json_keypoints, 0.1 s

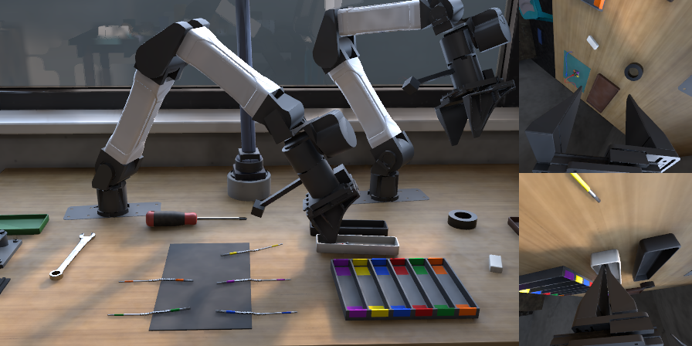R 293 114 20, 12 52 -84, -98 21 -1, 3. L 231 385 191, 45 20 -87, -88 -7 -47, 75. Camera 1215 -147 505, -93 13 -35, 14 99 0
{"right": {"points": [278.1, 50.8, 121.6, 303.9, 111.3, 20.5, 281.3, 116.1, 20.3]}, "left": {"points": [176.4, 360.4, 295.5, 189.0, 381.5, 168.8, 272.4, 387.9, 213.8]}}

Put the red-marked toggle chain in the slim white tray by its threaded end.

{"right": {"points": [278.0, 50.6, 119.1, 302.9, 111.0, 17.8, 281.8, 115.5, 17.6]}, "left": {"points": [176.3, 360.3, 295.4, 188.9, 381.3, 168.7, 272.3, 387.7, 213.6]}}
